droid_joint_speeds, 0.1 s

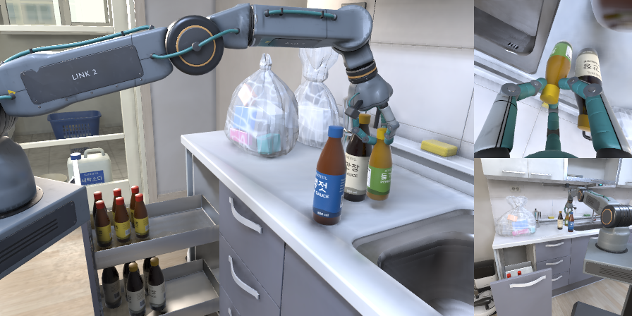R joints 57 68 23 -20 73 -117, 500 -673 1054, 24 -37 -90, 78 63 -5, 22, tips 0 -20 147, 16 9 146, -16 10 146. Torso joints 579. Camera -356 -629 1285, 89 31 -34, 34 -94 1

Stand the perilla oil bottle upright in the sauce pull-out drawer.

[-0.02, -0.37, 0.60, 0.09, -0.29, 0.11, 0.95, 0.000, 0.000, 0.000, 0.000, 0.000, 0.000, 0.000, 0.000, 0.000, 0.000]
